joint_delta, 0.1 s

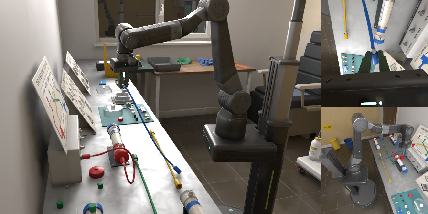R joints -16 28 73 -10 78 80, 579 45 315, 8 -16 -98, 88 48 -1, 16. Torso joints 506. Base. Camera 491 1222 663, -6 -93 -36, -100 6 3

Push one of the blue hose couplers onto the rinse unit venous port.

R469533404504559490484 B500500500
